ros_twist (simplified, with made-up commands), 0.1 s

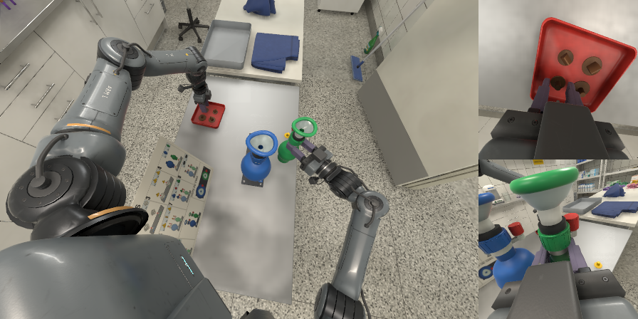R 540 135 963, 5 99 -14, 100 -5 0, 38. L 458 626 771, 0 0 -100, -76 -65 0, 34. Base. Head 49 67. Camera 198 44 1508, 25 29 -92, 76 -65 0

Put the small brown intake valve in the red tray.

right_twist: {linear: {x: 0.000, y: 0.000, z: 0.000}, angular: {x: 0.00, y: 0.00, z: 0.00}}
right_gripper: {position: 0.000}
left_twist: {linear: {x: 0.002, y: 0.003, z: 0.039}, angular: {x: 0.00, y: 0.00, z: 0.00}}
left_gripper: {position: 0.034}
cmd_vel: {linear: {x: 0.000, y: 0.000}, angular: {z: 0.00}}
head: {pan: 0.00, tilt: 0.00}
